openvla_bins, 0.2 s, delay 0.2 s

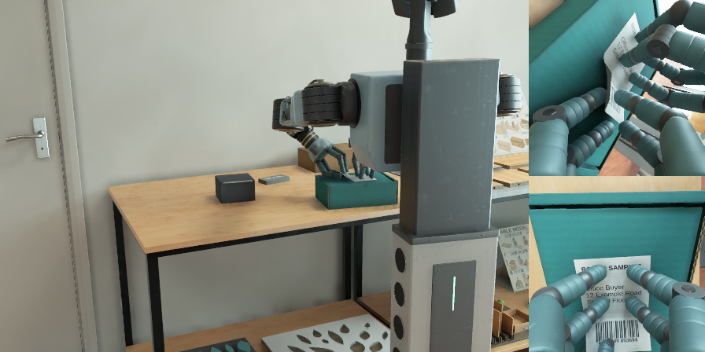R 332 -9 1960, 3 97 25, 18 24 -95, 18, tips 19 -17 131, 19 17 131, -19 16 131, -19 -16 131. L 256 -15 1946, 69 70 -20, 56 -69 -46, 5, tips 18 5 130, 19 -16 133, -19 -10 130, -19 10 131. Base. Camera 545, -3 -97 -23

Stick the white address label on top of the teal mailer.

128 128 128 128 128 128 41 128 128 128 128 128 128 128 128 128 128 128 128 128 128 128 128 128 128 95 128 128 128 128 126 127 128 128 128 128 128 128 128 128 128
